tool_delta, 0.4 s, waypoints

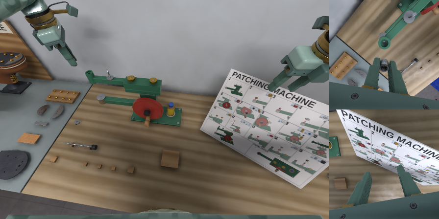R 336 279 299, -1 98 20, 100 1 0, 49. L -332 295 455, 10 99 4, 39 0 -92, 17. Base. Head 0 52. Camera 602, 0 79 61, 100 0 0

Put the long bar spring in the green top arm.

R500500500 L524496522504499455483 B500500500
